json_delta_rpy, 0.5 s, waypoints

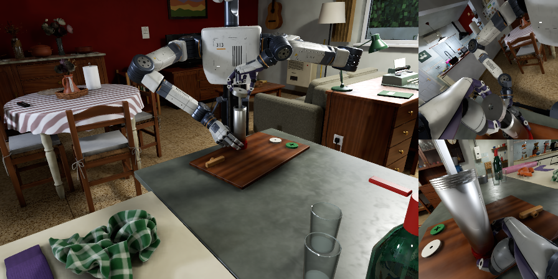R 398 65 35, -19 72 -67, 97 26 0, 57, tips 15 11 124, 24 83 125, 6 82 126, -10 43 56, -22 41 51. L 398 72 271, -8 -26 -96, -2 97 -26, 57, tips 15 -8 125, 24 -80 125, 6 -80 126, -10 -42 56, -22 -42 51. Base. Camera 1546 171 519, -91 -19 -37, -19 98 -4

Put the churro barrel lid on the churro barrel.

{"right": {"position": {"x": -0.1, "y": 0.1, "z": 0.0}, "rotation": {"roll": 0.1, "pitch": 0.0, "yaw": 0.0}, "grip": 0.44, "thumb": {"thumb_x": 3.7, "thumb_y": 44.0, "thumb_z": -13.0}, "index": {"index_x": -2.2, "index_y": -23.4, "index_z": -4.0}, "middle": {"middle_x": -0.1, "middle_y": -21.7, "middle_z": -5.5}, "ring": {"ring_x": -0.1, "ring_y": -0.2, "ring_z": 0.1}, "little": {"little_x": 0.5, "little_y": -0.4, "little_z": 0.9}}, "left": {"position": {"x": 0.8, "y": 1.3, "z": -8.4}, "rotation": {"roll": -0.1, "pitch": -0.1, "yaw": 0.0}, "grip": 0.44, "thumb": {"thumb_x": 1.7, "thumb_y": -24.2, "thumb_z": -2.9}, "index": {"index_x": -0.9, "index_y": 12.1, "index_z": -1.2}, "middle": {"middle_x": 0.0, "middle_y": 12.0, "middle_z": -2.5}, "ring": {"ring_x": -0.5, "ring_y": 0.5, "ring_z": 0.6}, "little": {"little_x": 0.4, "little_y": 0.0, "little_z": 0.0}}}
